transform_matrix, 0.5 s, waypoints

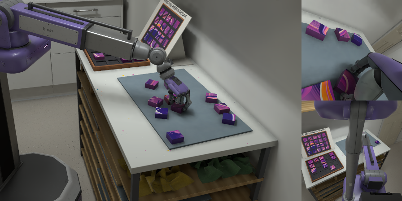R 810 -28 31, 0 0 -100, 94 -34 0, 45, tips 15 16 122, 24 76 123, 7 76 123, -8 30 74, -17 31 66. Base. Camera 916 -1380 827, -15 85 -50, 98 20 5
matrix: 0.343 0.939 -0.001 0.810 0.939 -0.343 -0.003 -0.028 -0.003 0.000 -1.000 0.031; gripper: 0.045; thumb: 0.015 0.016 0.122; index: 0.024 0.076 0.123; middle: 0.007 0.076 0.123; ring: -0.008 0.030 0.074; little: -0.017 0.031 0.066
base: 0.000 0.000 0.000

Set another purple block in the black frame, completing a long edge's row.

matrix: 0.351 0.936 -0.002 0.810 0.936 -0.351 -0.004 -0.028 -0.004 -0.001 -1.000 0.057; gripper: 0.030; thumb: 0.017 0.040 0.116; index: 0.023 0.062 0.121; middle: 0.006 0.062 0.120; ring: -0.008 0.028 0.067; little: -0.016 0.030 0.060
